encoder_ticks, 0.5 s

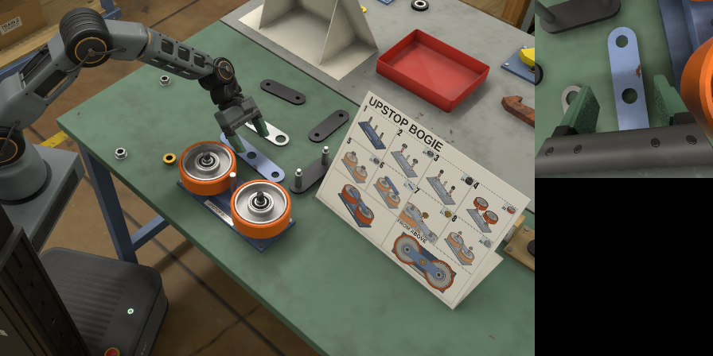R joints 53 46 86 -57 48 -71, 306 -527 65, -36 -56 -75, -84 55 0, 70. Torso joints 505. Base. Camera -725 -828 1229, 61 15 -78, 24 -97 0
2656,2569,3023,1402,2593,1244,70,505,0,0,2048

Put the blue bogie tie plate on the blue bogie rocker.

2662,2587,3020,1387,2579,1259,70,505,0,0,2048
